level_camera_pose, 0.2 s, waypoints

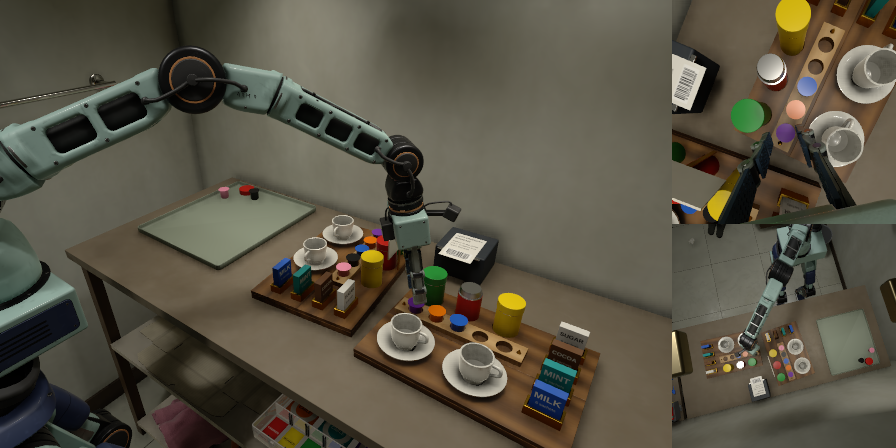R 156 552 733, 18 98 1, 6 0 -100, 42. Base. Camera 1424, -1 49 87, 100 1 0
R539638433518598501506500400042 B500500500

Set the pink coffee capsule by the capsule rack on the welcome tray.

R538626435518598501507500400042
